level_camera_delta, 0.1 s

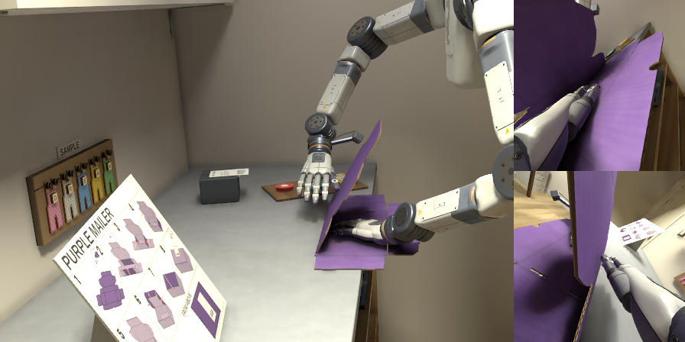R 138 507 1679, -3 98 -18, -19 -18 -96, 27, tips 52 106 73, 26 143 97, 4 153 103, -18 145 97, -40 122 85. L 214 588 1485, -22 91 35, 47 42 -77, 31, tips 55 -103 75, 27 -144 96, 5 -154 101, -18 -145 96, -40 -123 86. Base. Camera 1335, -2 23 97, 100 8 0

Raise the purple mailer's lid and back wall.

R529524494500499500502t505498500m500500500r500500500l500500500 L501510496495499496485t499500500i499506507m499509509r500505506l500501501 B500500500
